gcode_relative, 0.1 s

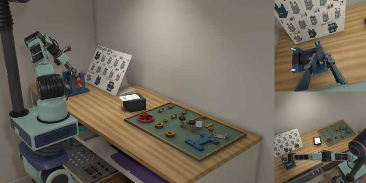R 473 608 158, 58 1 -82, 1 -100 -1, 28. Base. Camera -522 -1292 830, 59 72 -36, 77 -63 -1

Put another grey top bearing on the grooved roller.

G91 G1 X0.0 Y0.0 Z0.0 A0.0 B0.0 C0.0 S43.7
